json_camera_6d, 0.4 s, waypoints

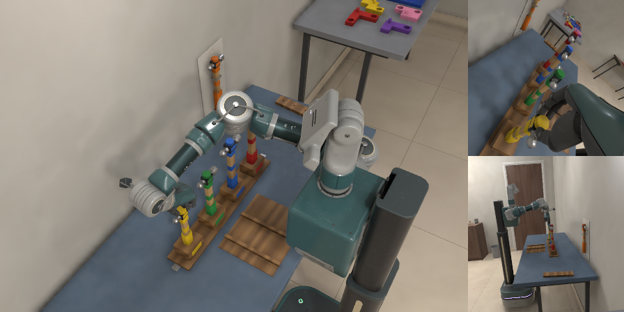R -157 154 1298, 6 63 77, 55 -67 51, 19, tips 15 30 124, 24 64 125, 6 65 125, -10 43 56, -22 42 51. Base. Camera 1304, -4 -67 -74
{"arm": {"position": [-0.157, 0.154, 1.298], "rotation": [-0.835, -0.393, 0.385, 0.548, -0.665, 0.507], "gripper": 0.019, "thumb": [0.015, 0.030, 0.124], "index": [0.024, 0.064, 0.125], "middle": [0.006, 0.065, 0.125], "ring": [-0.010, 0.043, 0.056], "little": [-0.022, 0.042, 0.051]}, "base": [0.000, 0.000, 0.000]}

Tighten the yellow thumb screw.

{"arm": {"position": [-0.158, 0.154, 1.298], "rotation": [-0.135, -0.735, 0.665, 0.988, -0.150, 0.034], "gripper": 0.004, "thumb": [0.017, 0.042, 0.121], "index": [0.022, 0.056, 0.123], "middle": [0.006, 0.059, 0.123], "ring": [-0.010, 0.043, 0.056], "little": [-0.021, 0.041, 0.051]}, "base": [0.000, 0.000, 0.000]}
